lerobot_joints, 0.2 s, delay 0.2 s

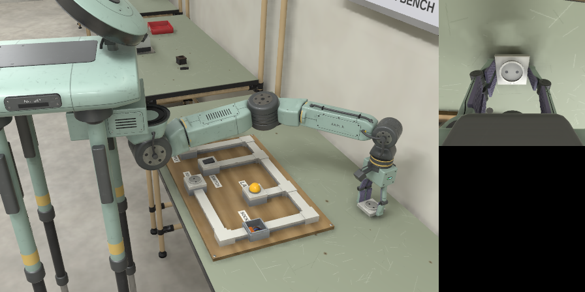R joints -12 101 96 55 -103 -91 -57, 868 -183 26, 0 0 -100, 25 -97 0, 57. Torso joints 612. Base. Camera 219 -1154 876, 16 84 -52, 98 -18 0
{"j1.pos": -11.6, "j2.pos": 101.1, "j3.pos": 96.4, "j4.pos": 54.9, "j5.pos": -102.8, "j6.pos": -90.9, "j7.pos": -57.4, "grip.pos": 48, "t1.pos": 612.4, "forward.pos": 0.0, "left.pos": 0.0, "turn_left.pos": 0.0}

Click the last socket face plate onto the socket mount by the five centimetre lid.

{"j1.pos": -19.2, "j2.pos": 106.1, "j3.pos": 92.0, "j4.pos": 73.5, "j5.pos": -105.8, "j6.pos": -92.4, "j7.pos": -68.0, "grip.pos": 39, "t1.pos": 612.1, "forward.pos": 0.1, "left.pos": -0.1, "turn_left.pos": 0.0}
